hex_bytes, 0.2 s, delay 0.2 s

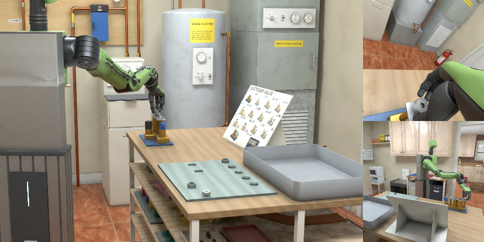R -129 441 2675, 1 100 -2, 47 1 88, 29, tips 14 24 125, 24 67 125, 6 68 125, -10 42 59. Base. Camera 1401, 0 18 98, 100 0 0

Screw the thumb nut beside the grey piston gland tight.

8958017FE7F586383BB0280B80E7F48008008008008008008017F4816800800800
